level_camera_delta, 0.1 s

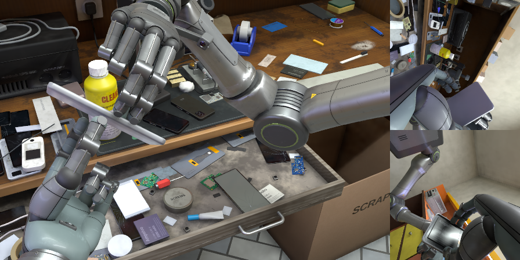R -82 317 460, -39 61 -69, 31 -62 -72, 54, tips 17 22 147, 28 91 149, 8 95 149, -12 51 67, -26 49 61. L -121 330 431, 40 -62 68, 31 -60 -74, 86, tips 18 -4 148, 28 -108 149, 8 -108 149, -12 -48 78, -25 -47 71. Camera 749, 1 60 80, 100 -2 0

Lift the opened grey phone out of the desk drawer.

R500500500500500500485t503524495i500490499m499486497r500500500l501500501 L506490510500500500499t500500500i500500500m500500500r500500499l501500499
